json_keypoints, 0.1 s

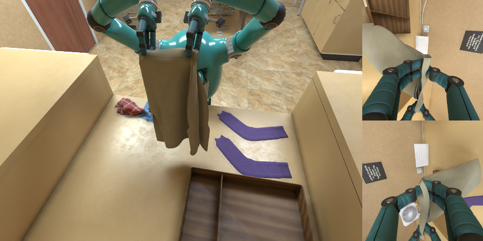R 480 -155 562, 81 -6 -58, -57 10 -82, 0, tips 0 -8 143, 12 7 145, -12 8 145. L 507 -13 567, 79 -23 -57, 56 -11 82, 1, tips 0 10 144, 12 -9 145, -12 -8 145. Base. Camera 1028 -7 878, -64 -6 -77, -3 100 -5
{"right": {"points": [382.1, -148.3, 631.2, 485.6, -156.3, 570.1, 474.2, -154.3, 553.8], "thumb": [0.0, -8.1, 142.7], "index": [11.5, 6.9, 144.8], "middle": [-11.5, 8.1, 145.0]}, "left": {"points": [412.1, 14.6, 634.6, 512.9, -14.6, 575.3, 501.2, -12.2, 558.0], "thumb": [0.0, 9.5, 143.8], "index": [11.5, -8.9, 145.3], "middle": [-11.5, -8.4, 145.0]}, "base": [0.0, 0.0, 0.000]}

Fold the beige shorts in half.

{"right": {"points": [381.8, -148.3, 631.4, 485.4, -156.3, 570.5, 473.9, -154.3, 554.0], "thumb": [0.0, 7.9, 133.8], "index": [11.5, -6.2, 138.7], "middle": [-11.5, -6.1, 138.2]}, "left": {"points": [411.7, 14.7, 635.1, 512.3, -14.5, 575.7, 501.3, -12.2, 559.2], "thumb": [0.0, -9.3, 133.8], "index": [11.5, 6.1, 138.3], "middle": [-11.5, 5.1, 138.2]}, "base": [0.1, 0.0, 0.000]}
